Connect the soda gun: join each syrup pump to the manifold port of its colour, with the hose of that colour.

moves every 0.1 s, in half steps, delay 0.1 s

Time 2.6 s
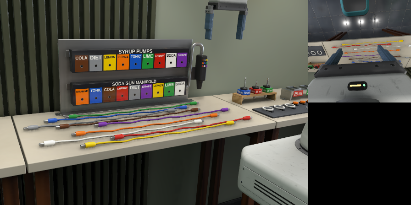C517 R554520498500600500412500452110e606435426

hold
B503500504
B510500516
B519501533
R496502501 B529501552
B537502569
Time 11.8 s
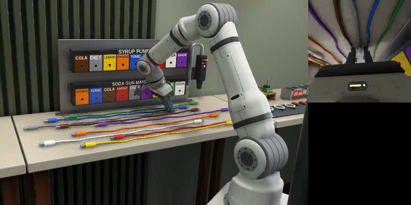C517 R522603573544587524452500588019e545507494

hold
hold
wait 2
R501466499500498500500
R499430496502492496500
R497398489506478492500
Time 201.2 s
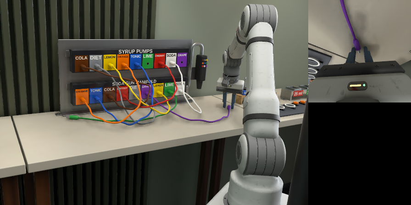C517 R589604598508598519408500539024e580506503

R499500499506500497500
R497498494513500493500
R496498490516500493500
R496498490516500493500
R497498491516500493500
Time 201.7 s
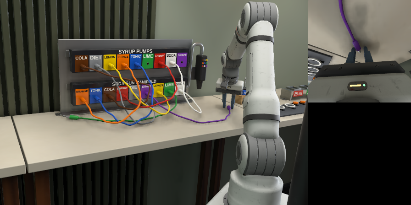C517 R588604597511596527408500539024e579504499

R496498490516500493500
R496498490516500493500
R496498493516500493500
R496500493516500493500
R496498493514500495500
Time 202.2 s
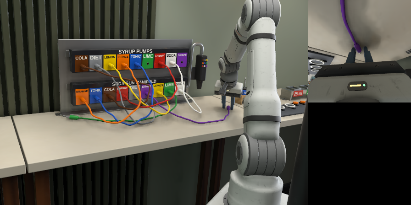C517 R587603595517590541408500539024e577501492

R497500494507500496500
hold
R500500500
hold
hold
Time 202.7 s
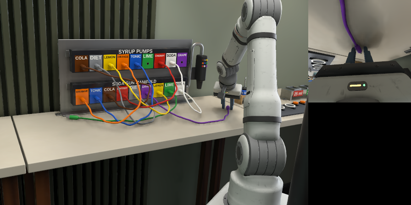C517 R587603594520586546408500539024e576500490

R502500496500486500500
R500500492500474500500
R500500486500474500500
R498502486500478500500
R497502491
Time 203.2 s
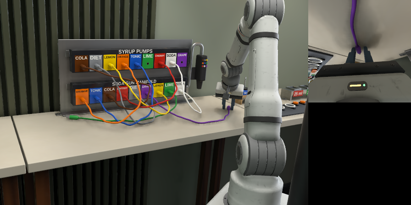C517 R587603592513586549403500526024e578499488

R499502496500496500500
hold
R500502497500500500476
hold
hold
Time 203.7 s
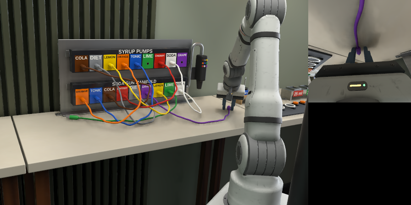C517 R586603591510586550402500520022e578499486

hold
R501502501
hold
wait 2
R496472498500498500500
R486440497500494500500
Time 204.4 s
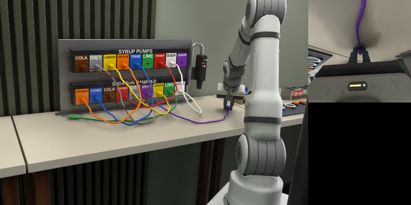C517 R586603591510586550402500520014e578498486

R465418489500482500500
R445412486500472500500
R431408482503466500500
R423408482503464500500
R418412486500462500500
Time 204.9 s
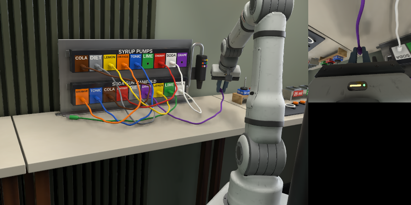C517 R571578587498585552400501494014e576494469

R415416492499460501500
R409422500499462501500
R405432507497464500500
R409448520497468500500
R420462532497474500500
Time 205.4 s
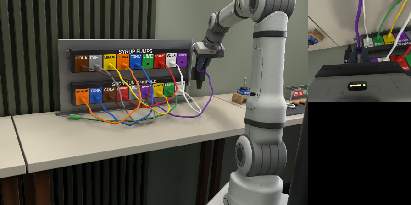C517 R549559586482586548407501464014e575494467

R444482539499484499500
R468500539500494500500
R485504525
hold
hold
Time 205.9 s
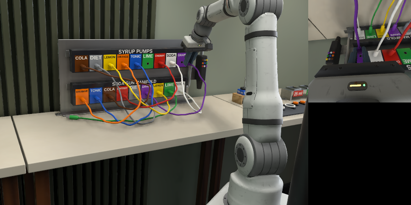C517 R538556594478586545411501455014e571496478

R503500500
hold
hold
R497502508
R492502518
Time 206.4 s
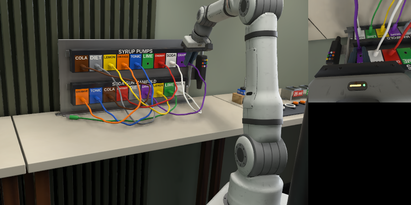C517 R538556595478586545411501455014e571496478

R492502521
R492498518
R491498517
R487500524
R482500533
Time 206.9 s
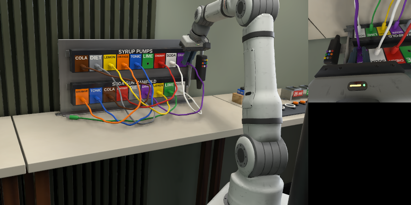C517 R537556598479588543411501455014e570498482

R478500543
R474502552
R473506556
R485510542
hold
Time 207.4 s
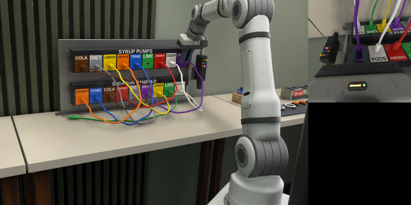C517 R535556601479588542411500454014e569499488

hold
R488506531
R494506522
R498506510
R504506502
R507506496
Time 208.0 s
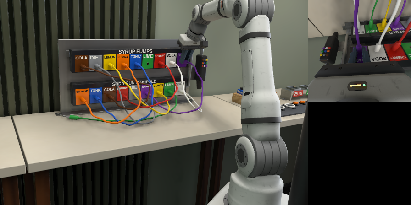C517 R535556601478587544411500454014e569499486

R506506495
hold
hold
R504504499507500504500
R503504500517502509500
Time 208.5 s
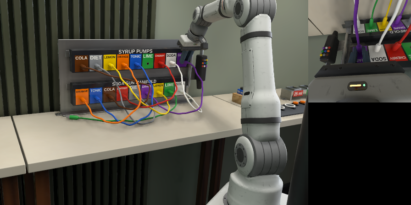C517 R535556601477585546411501454014e570498484

R501502501514502506500
hold
R501500504
R500500506
R498500507
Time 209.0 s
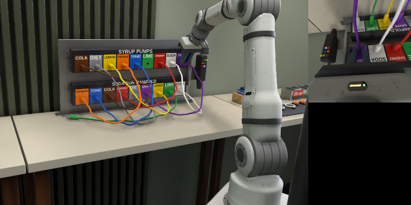C517 R535556601473580553411500455014e571497481

R498500510
hold
hold
hold
R498500507
R497500506
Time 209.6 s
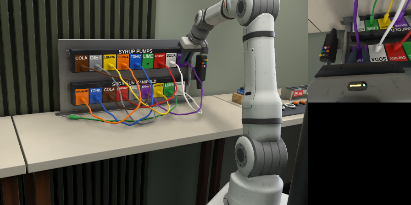C517 R534556602473580553411500455014e570497481

hold
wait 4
R500500503
R500500503500500500510
R501500501500500500507
hold
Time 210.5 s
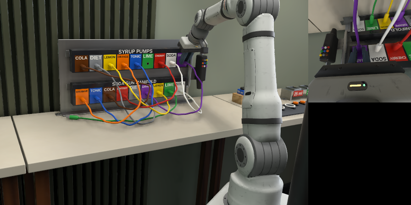C517 R534556602474581553411500455021e570497481

R500500500
hold
R502500496496500498500
R505502490490500495500
R506502489487498493500
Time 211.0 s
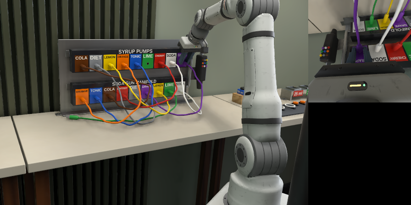C517 R535556602474582551411500455021e570497481

R505502490487498493500
R504500493
hold
hold
R500500500499500499479
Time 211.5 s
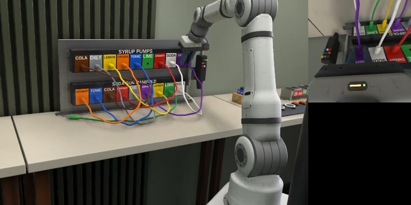C517 R536557600477586546411501454021e570498483

hold
hold
R500500500
hold
hold
hold
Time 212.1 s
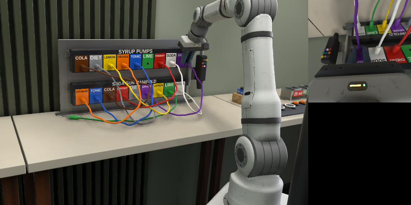C517 R535557600478586545411501454015e570498483

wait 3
R497500506
R494500511
R490500521
R486500529
R483502535
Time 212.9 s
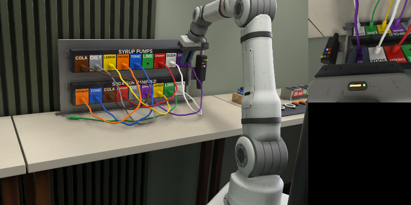C517 R535556600478588543411501454014e569499486

R480502540
R483502535507502504500
R483504535
hold
R486504529
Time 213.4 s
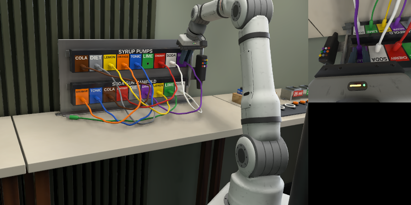C517 R534556602479589541411500454014e568500489

R492504518
R498504507
R501504499
R504502493
R504502493
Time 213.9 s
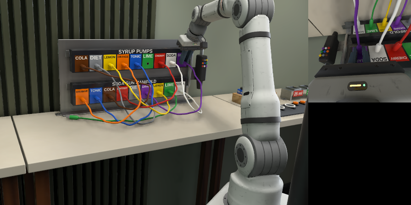C517 R534556602477587544411500454014e569499486

hold
hold
R501498499500500500500
hold
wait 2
R500500500
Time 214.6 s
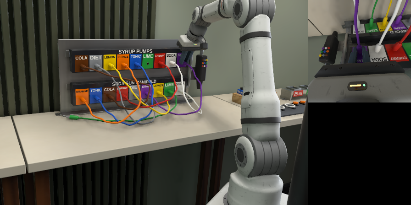C517 R534556602477586545411500454014e569498485

hold
hold
hold
R500500500500500500510
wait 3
R503492494
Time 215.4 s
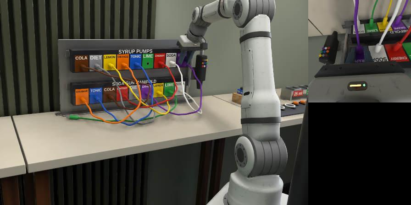C517 R534556602477586545411500454024e569498485

R509470478
R511450456500498500500
R492446433500492497500
R464454416502486496500
R442468404502482496500
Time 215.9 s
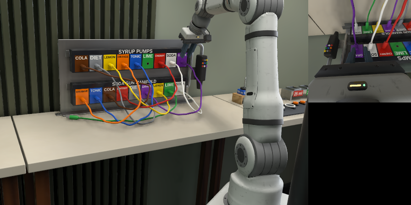C517 R534547591476586545413502451024e571496477

R431480400502480496500
R421490404503478494500
R416496409503476494500
R412502413502478496500
R408506417503478497500
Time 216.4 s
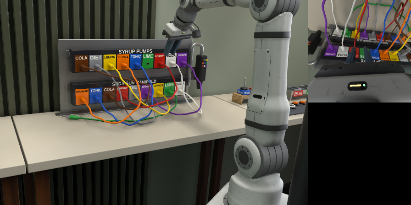C517 R514543565472586542424507435024e574493459

R403510418503478497500
R403512421503478497500
R402514422504478496500
R402514422504478496500
R403514421503478497500
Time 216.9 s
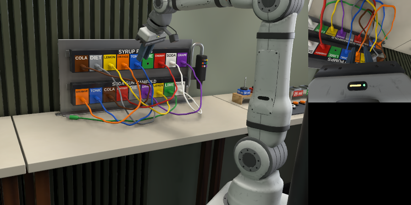C517 R485546540467586540441514421024e574493455

R402514422503478497500
R400516424503478497500
R397522429504478499500
R397536443504480499500
R399552460503482500500
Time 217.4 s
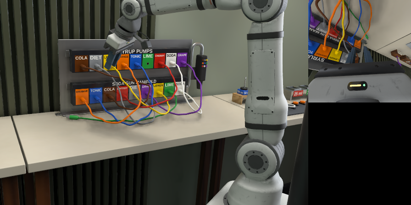C517 R459552521462585536458519411024e564494459

R405572490503486500500
R418586515501490499500
R428594538
R439596552
R447596558
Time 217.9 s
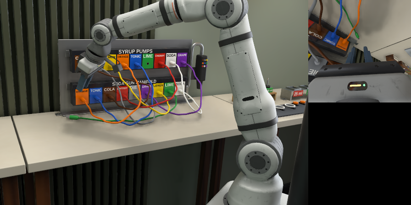C517 R438572523460585534465520409024e546498466

R450592555
R462576547
R474554536
R485528519
hold
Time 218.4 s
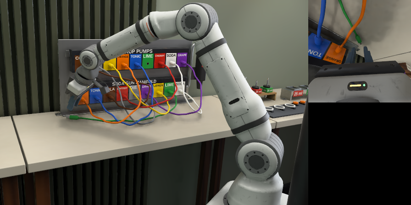C517 R428592535460585534465520409024e529508476

hold
hold
hold
R507522510501502501505
R509544519500504503500
R507550516
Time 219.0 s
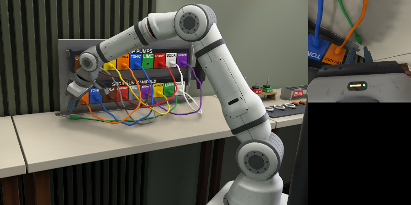C517 R428594536460585535464520409026e528509477

R503540506
R501522499
hold
hold
R500502500500500497471
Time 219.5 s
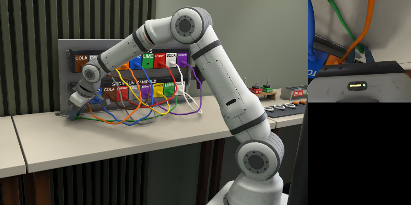C517 R429602538459584535463520409029e526511479

hold
R500502500500500500500
hold
hold
hold
R511480476
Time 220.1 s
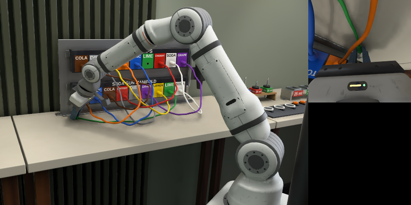C517 R429602538460584535463520409014e526511479

R523460451500502500500
R536458422499506501500
R544476401497512500500
R550486387497514500500
R557488383496514501500
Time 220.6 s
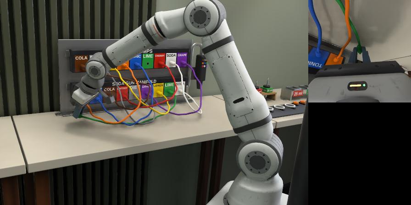C517 R436596523461585536459519411014e535503470

R572488393494516503500
R587486409494518503500
R606478446496520501500
R619472484496520501500
R624470515496518501500
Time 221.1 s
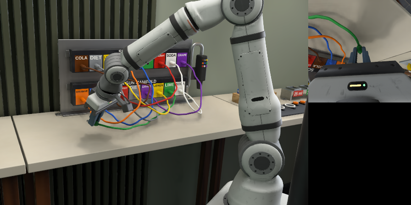C517 R457591498464585539445515418014e556495457

R624468535496516501500
R622466544496516501500
R620464549496516501500
R613456556497516503500
R601444564500518506500
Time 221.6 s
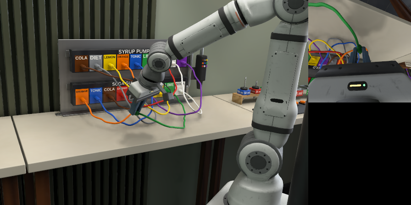C517 R490583506468586540433510426014e586493449

R586430573504518507500
R570422583504516507500
R553414591505516509500
R540410597507516510500
R525416605505516509500
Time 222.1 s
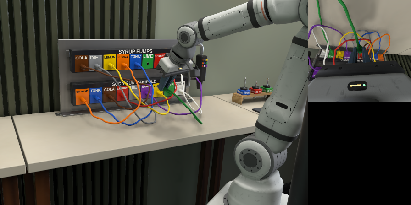C517 R511564526468583546422505437014e595496435

R509434615501518504500
R484466620494518500500
R466496618489516497500
R454514609487514495500
R455520598489512497500
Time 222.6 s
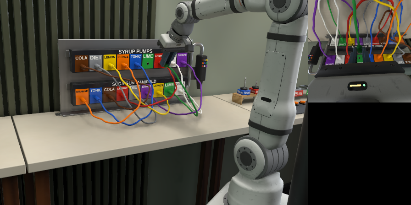C517 R511551556473583548414502450014e578493451

R462518577
R472514554
R487504527
R495500510500500500500
hold
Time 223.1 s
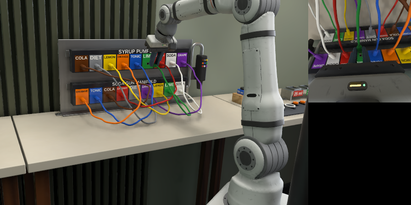C517 R502555574477586545411500454014e566495470

hold
hold
R497500506
R494500511499500499500
R492500515497502497500
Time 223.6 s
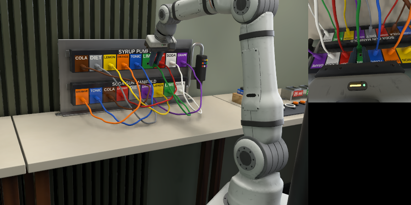C517 R501555575477586545411500454014e565495471

R492500515
R491500517
R491500517
R491500520
R491500520
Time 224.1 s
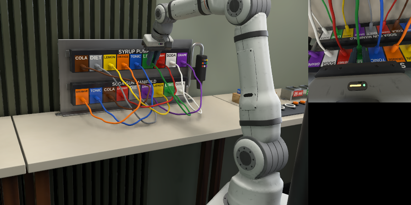C517 R499556579479587544411501455014e562496475

R489498524
R486498529501500501500
R485498534
R483498538
R483498538
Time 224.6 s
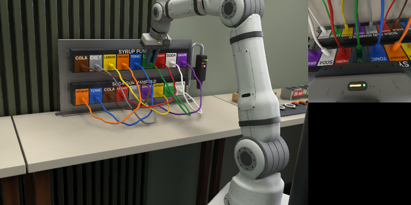C517 R497555582480589540411500455015e559498481

hold
hold
R491498525
R495498515
R501498504
R504498496
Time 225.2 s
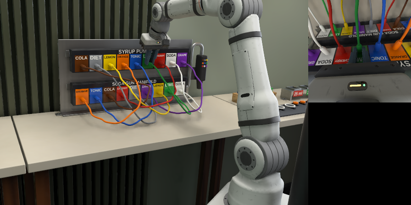C517 R497556583479589541411500454014e559499481

R507498490
hold
hold
R501498499500500500500
hold
